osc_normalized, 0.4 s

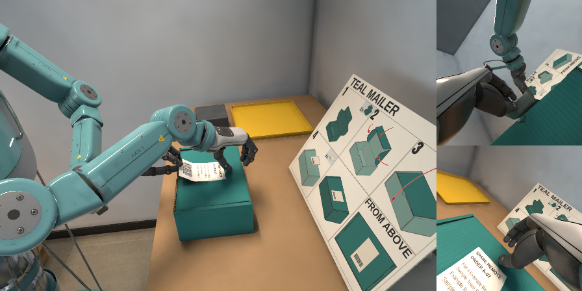R 634 -17 108, 18 21 -96, 96 16 21, 27, tips 12 24 124, 21 66 125, 5 66 125. L 489 -2 121, 91 -2 -41, -41 6 -91, 2, tips 15 -38 124, 21 -56 125, 4 -55 125. Base. Camera 516 -589 512, 11 85 -52, 98 -19 -9

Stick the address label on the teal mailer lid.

[-0.044, -0.261, 0.236, 0.007, -0.001, 0.010, 0.47, 0.043, 0.062, -0.002, 0.000, 0.000, 0.000, 0.000, 0.000, 0.000, 0.000, 0.000, 0.000, 0.000, 0.000, 0.000, 0.99, -0.001, -0.018, 0.000, 0.000, 0.025, 0.000, 0.000, 0.020, 0.001, 0.000, 0.000, 0.000]
